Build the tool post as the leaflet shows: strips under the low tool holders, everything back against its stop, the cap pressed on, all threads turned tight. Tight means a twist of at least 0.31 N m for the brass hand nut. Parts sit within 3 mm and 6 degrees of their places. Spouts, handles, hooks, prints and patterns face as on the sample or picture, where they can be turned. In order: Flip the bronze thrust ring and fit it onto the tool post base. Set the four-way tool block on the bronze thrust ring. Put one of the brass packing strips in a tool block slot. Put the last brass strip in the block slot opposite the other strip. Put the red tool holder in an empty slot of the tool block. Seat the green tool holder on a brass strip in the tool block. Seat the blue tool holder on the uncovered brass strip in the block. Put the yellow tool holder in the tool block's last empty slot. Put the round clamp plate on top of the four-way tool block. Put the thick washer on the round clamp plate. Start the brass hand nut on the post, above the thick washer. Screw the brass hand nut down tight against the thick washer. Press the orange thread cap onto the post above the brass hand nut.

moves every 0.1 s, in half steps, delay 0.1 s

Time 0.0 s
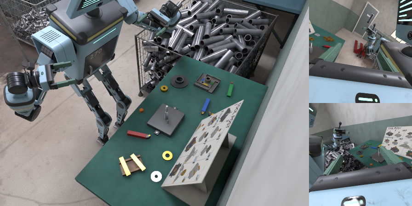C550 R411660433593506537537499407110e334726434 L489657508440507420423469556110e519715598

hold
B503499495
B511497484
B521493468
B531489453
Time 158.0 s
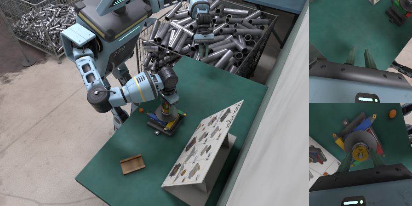C550 R514722429501600501447500585055e440682412 L572714520501576435400500498025e554665631

R500500500500474500500
R500500500500430500500
R500500500500400500500
R500500500500392500500
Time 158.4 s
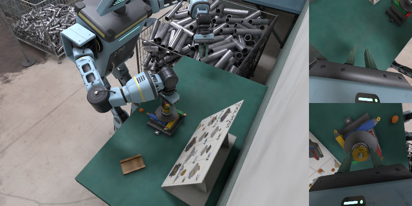C550 R514722429501600501428500570052e440682412 L572714520501576435400500498025e554665631

R500500500500390500500
R500500500500388500500e499488498
R500500500500388500500
R500500500500390500500
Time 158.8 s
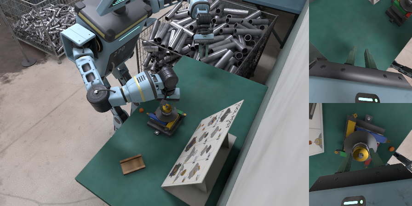C550 R514722429501600501400501505052e440680412 L572714520501576435400500498025e554665631

R500500500500390500500
R500500500500390500500
R500500500500390500500
R500500500500390500500
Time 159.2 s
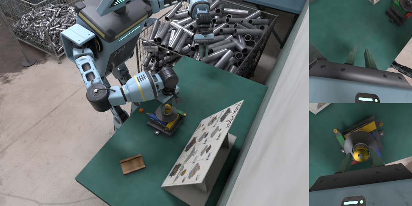C550 R514722429500600500437501423052e440679411 L572713520501576435400500498025e554665631

R500500500502390501500
R498500499502388501500
R500500500501388498500
R500500500501390498500
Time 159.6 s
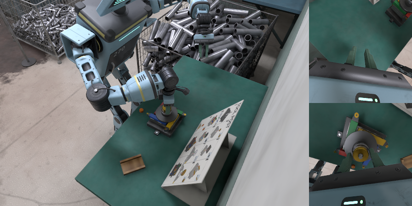C550 R514722429500600501515501401052e440679411 L572714520501576435400500498025e554665631

R500500500500390500500
R500500500500390500500
R500500500500390500500e498490499
R499500498500390500500
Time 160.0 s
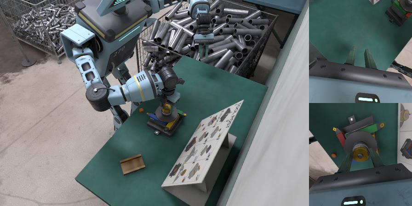C550 R514722429501600501583500444052e439678411 L572714520501576435400500498025e554665631

R501500498500390500500
R500502500500388500500
R501500502500388500500
R500498500500390500500
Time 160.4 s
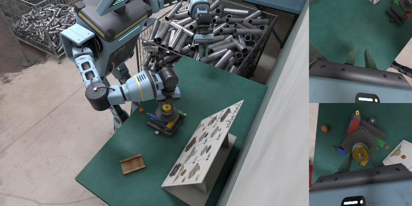C550 R514722429501600501597499524052e439677411 L572714520501576435400500498025e554665631

R500500500500390500500
R500500500500390500500
R500500500500390500500
R500500500500388500500
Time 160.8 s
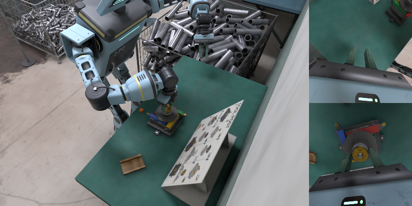C550 R514722429501600501548499588052e439677411 L572714520501576435400500498025e554665631

R500500500500414500500
R500500500500458500500
hold
hold
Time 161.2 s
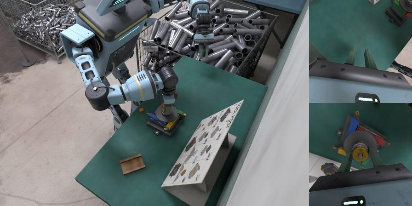C550 R514722429501600501490500599052e439677411 L572714520501576435400500498025e554665631

R500500500500502500460
R500500500500502500460
R500500500500500500460
R500500500500500500490
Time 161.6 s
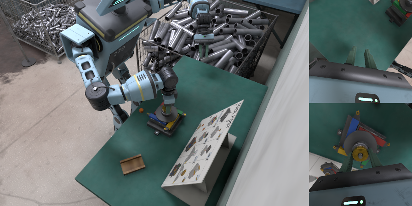C550 R514722429501600501490500599045e439677411 L572714520501576435400500498025e554665631

R500500500500508500490
R500500500500546500490
R500500500500588500500
R500500500500606500500e500496500
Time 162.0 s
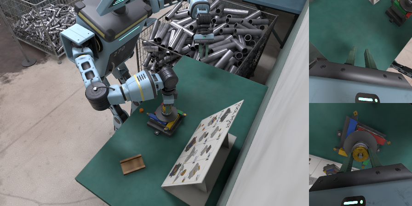C550 R514722429501600501504499600045e439677411 L572714520501576435400500498025e554665631

R500500500500610500500
R500500500500610500500
R499500502500610500500
R499500502500610500500
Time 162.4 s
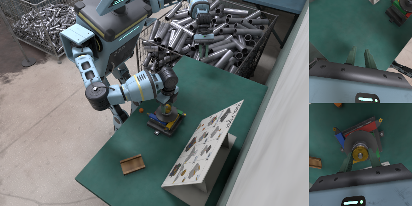C550 R514722429501600501576499566045e439677411 L572714520501576435400500498025e554665631

R499500502500612500500
R499500502500612500500
R501500502500610500500e500498500
R501500502500610500500
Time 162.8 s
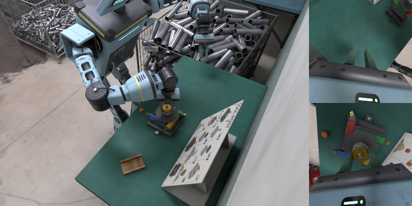C550 R513722429501600501599499488045e439678411 L572714520501576435400500498025e554665631

R501500502500610500500
R502500501500610500500
R502500501500610500500
R502500501500612500500
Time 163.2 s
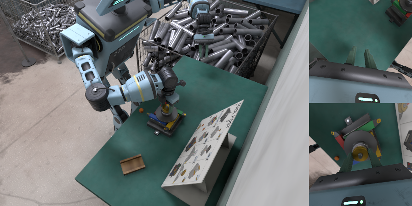C550 R513722429501600501558500419045e439678411 L572713520501576435400500498025e554665631

R502500501500612500500
R502500501500610500500e502498501
R502500501500610500500
R502500501500612500500
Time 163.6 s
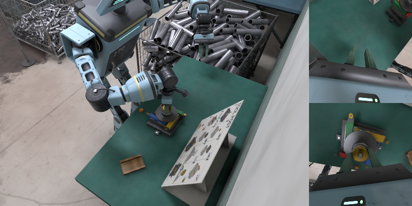C550 R513722429501600501479501402045e439679411 L572713520501576435400500498025e554665631

R502500499500612500500
R502500499500610500500
R502500499500610500500
R502500499500612500500
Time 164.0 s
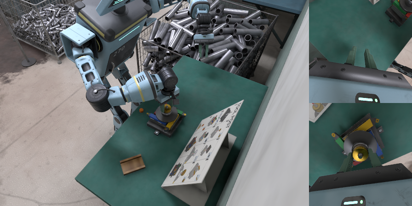C550 R513722429501600501413501450045e439680411 L572714520501576435400500498025e554665631

R502500499500612500500e502500501
R502500499500610500500
R501500498500610500500
R501500498500612500500
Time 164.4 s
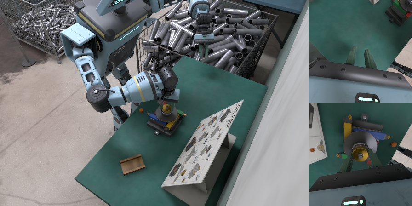C550 R514722429501600501405501530045e439681412 L572714520501576435400500498025e554665631

R501500498500604500510
R500498500500564500507
R500498500500524500500
hold
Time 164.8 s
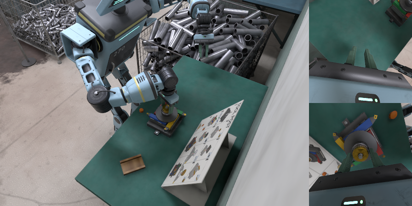C550 R514722429501600500446500584052e440682412 L572713520501576435400500498025e554665631

R500502500500492500500
R500502500500452500500
R500500500500412500500
R500498500500394500500
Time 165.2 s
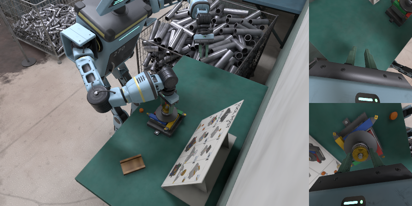C550 R514722429501600501436500577052e440682412 L572714520501576435400500498025e554665631

R500500500500390500500e499488498
R500500500500388500500
R500500500500388500500
R500500500500390500500
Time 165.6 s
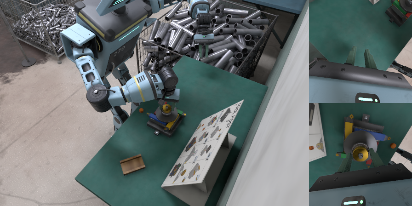C550 R514722429501600501400501505052e440680411 L572714520501576435400500498025e554665631

R500500500500390500500
R501500498500390500500
R501500498500390500500
R500500500500390500500
